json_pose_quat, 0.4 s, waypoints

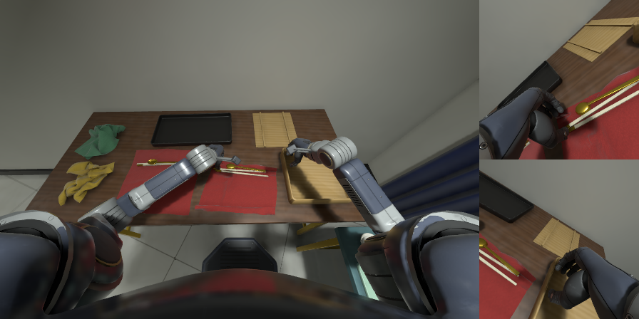R 456 -208 129, 0 14 -99, 100 0 0, 39, tips 15 20 125, 21 74 125, 4 74 125, -13 75 122, -27 76 110. L 473 89 67, 0 -1 -100, -100 8 0, 29, tips 15 -25 124, 21 -69 125, 4 -68 125, -12 -69 122, -28 -71 109. Base. Head 0 57. Camera 103 -1 673, 54 0 -84, 0 -100 0
{"right": {"position": [0.456, -0.208, 0.129], "rotation": [0.050, -0.707, -0.704, -0.051], "gripper": 0.039, "thumb": [0.015, 0.020, 0.125], "index": [0.021, 0.074, 0.125], "middle": [0.004, 0.074, 0.125], "ring": [-0.013, 0.075, 0.122], "little": [-0.027, 0.076, 0.110]}, "left": {"position": [0.473, 0.089, 0.067], "rotation": [0.001, 0.679, -0.735, 0.004], "gripper": 0.029, "thumb": [0.015, -0.025, 0.124], "index": [0.021, -0.069, 0.125], "middle": [0.004, -0.068, 0.125], "ring": [-0.012, -0.069, 0.122], "little": [-0.028, -0.071, 0.109]}, "base": [0.000, 0.000, 0.000], "head": [0.002, 0.999]}

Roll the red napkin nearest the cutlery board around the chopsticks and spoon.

{"right": {"position": [0.455, -0.212, 0.132], "rotation": [0.052, -0.707, -0.703, -0.052], "index": [0.021, 0.073, 0.125], "middle": [0.004, 0.073, 0.125]}, "left": {"position": [0.470, 0.085, 0.067], "rotation": [0.000, 0.678, -0.735, 0.001], "gripper": 0.031, "thumb": [0.015, -0.023, 0.124], "middle": [0.004, -0.070, 0.125], "ring": [-0.012, -0.070, 0.122]}}
